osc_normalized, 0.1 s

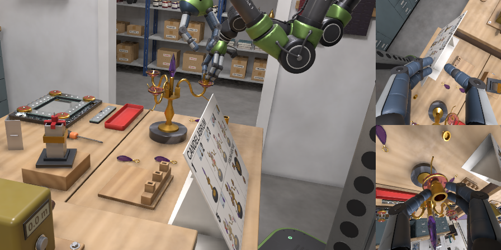R 476 251 254, -1 41 -91, -89 41 20, 28, tips 0 -23 145, 12 22 146, -12 23 147. L 287 544 431, -48 23 -85, 57 81 -11, 22, tips 0 20 146, 12 -19 147, -12 -19 147. Base. Camera -289 1292 602, 58 -72 -39, -75 -65 9

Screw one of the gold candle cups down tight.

[-0.002, 0.003, 0.000, -0.003, -0.002, 0.313, 0.54, 0.000, 0.000, 0.000, 0.000, 0.000, 0.000, 0.000, 0.000, 0.000, 0.000, 0.000, 0.000, 0.000, 0.000, 0.000, 0.65, 0.000, 0.000, 0.000, 0.000, 0.000, 0.000, 0.000, 0.000, 0.000, 0.000, 0.000, 0.000]
